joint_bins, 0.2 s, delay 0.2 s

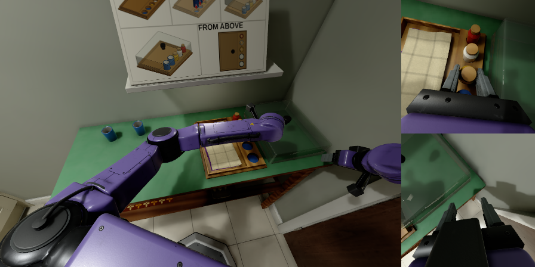R joints 154 17 -10 116 2 -3 -20, 550 -350 90, 54 0 -84, 0 -100 0, 60. L joints 72 0 103 69 -108 -121 -46, 617 -15 56, 53 31 -79, 50 -87 0, 39. Torso joints 671. Base. Head 19 50. Camera 123 25 583, 61 21 -77, 33 -95 0

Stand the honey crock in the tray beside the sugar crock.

128 128 128 128 128 128 128 163 127 128 129 127 127 128 127 84 128 128 128 128 128 128
